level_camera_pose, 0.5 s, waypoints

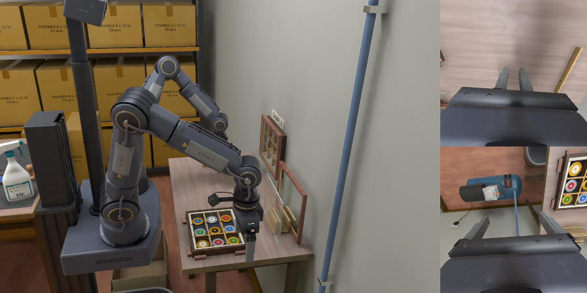R 74 674 801, 0 100 0, -18 0 98, 110. L 6 795 1442, -1 100 -1, -15 1 99, 23. Base. Camera 876, 1 43 90, 100 -1 0
R519668450500600500482500598110 L502699610499600499485501599023 B500500500

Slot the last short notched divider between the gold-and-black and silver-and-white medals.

L502701651500600500486500599023
